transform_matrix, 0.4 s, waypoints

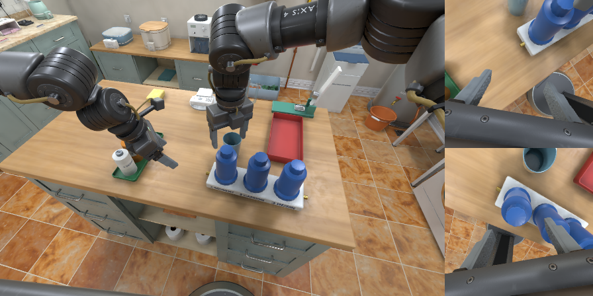R 517 21 233, 0 0 -100, 51 -86 0, 80. L 470 197 206, 24 -35 -91, -82 -57 0, 85. Base. Head 5 49. Camera 128 6 637, 65 6 -75, 9 -100 0
right matrix: 0.861 0.509 0.000 0.517 0.509 -0.861 -0.003 0.021 -0.002 0.002 -1.000 0.233; gripper: 0.080
left matrix: 0.520 -0.820 0.240 0.470 -0.743 -0.573 -0.346 0.197 0.421 0.002 -0.907 0.206; gripper: 0.085
base: 0.000 0.000 0.000
head: 0.086 0.853

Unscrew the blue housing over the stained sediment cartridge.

right matrix: 0.894 0.448 -0.001 0.519 0.448 -0.894 -0.003 0.026 -0.002 0.002 -1.000 0.198; gripper: 0.064
left matrix: 0.519 -0.821 0.239 0.470 -0.744 -0.571 -0.347 0.197 0.422 0.003 -0.907 0.207
